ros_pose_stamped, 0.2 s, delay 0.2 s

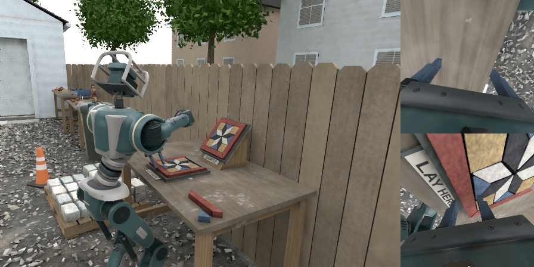R 293 17 61, 10 -50 -86, 94 -25 25, 43. L 377 324 102, 0 -1 -100, -95 30 0, 110. Base. Camera -683 -1189 623, 72 65 -23, 68 -74 3
right_pose: {position: {x: 0.2930, y: 0.0168, z: 0.0613}, orientation: {x: 0.782, y: 0.565, z: -0.110, w: 0.239}}
right_gripper: {position: 0.0428}
left_pose: {position: {x: 0.3766, y: 0.3236, z: 0.1018}, orientation: {x: 0.590, y: -0.808, z: 0.002, w: 0.003}}
left_gripper: {position: 0.1098}
base: {forward: 0.0000, left: 0.0000, turn_left: 0.000}

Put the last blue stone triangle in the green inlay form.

right_pose: {position: {x: 0.3101, y: -0.0822, z: 0.0814}, orientation: {x: 0.761, y: 0.610, z: -0.083, w: 0.204}}
right_gripper: {position: 0.0578}
left_pose: {position: {x: 0.3766, y: 0.3233, z: 0.1021}, orientation: {x: 0.590, y: -0.808, z: 0.002, w: 0.003}}
base: {forward: 0.0001, left: -0.0001, turn_left: 0.000}
